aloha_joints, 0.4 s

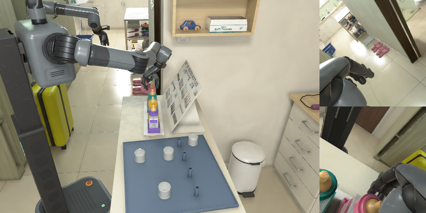R joints 66 31 -63 67 101 -88 -95, 579 -72 976, 10 -10 -99, -76 64 -14, 43, tips 17 17 123, 26 77 125, 6 76 124, -13 40 64. L joints 57 102 -61 109 -116 71 -98, 518 425 1118, 0 0 -100, -64 -77 0, 96, tips 17 13 122, 29 -106 123, 6 -107 125, -18 -107 121. Torso joints 783. Camera -177 -1183 1627, 51 69 -51, 81 -59 0
[0.986, 1.779, -1.068, 1.911, -2.020, 1.240, -1.709, 1.00, 0.017, 0.013, 0.122, 0.029, -0.106, 0.123, 0.006, -0.107, 0.125, -0.018, -0.107, 0.121, 1.145, 0.540, -1.107, 1.164, 1.765, -1.544, -1.666, 0.45, 0.017, 0.017, 0.123, 0.026, 0.077, 0.125, 0.006, 0.076, 0.124, -0.013, 0.040, 0.064, 0.783]

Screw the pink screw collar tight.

[0.985, 1.778, -1.069, 1.909, -2.020, 1.238, -1.710, 1.00, 0.017, 0.013, 0.122, 0.029, -0.106, 0.123, 0.006, -0.107, 0.125, -0.018, -0.107, 0.121, 1.037, 0.724, -1.093, 1.454, 1.662, -1.191, -0.966, 0.29, 0.019, 0.039, 0.119, 0.025, 0.065, 0.123, 0.006, 0.065, 0.122, -0.013, 0.040, 0.059, 0.784]
